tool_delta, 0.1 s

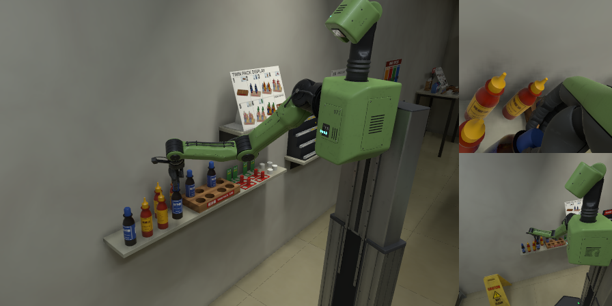R -220 648 1296, 8 100 -3, -16 4 99, 19, tips 15 29 125, 23 64 125, 6 63 126, -10 42 57. Base. Camera 844, 1 36 93, 100 -2 0

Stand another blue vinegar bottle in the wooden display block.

R501478485500497484486t501516496i499492498m500491497r500501499 B500500500
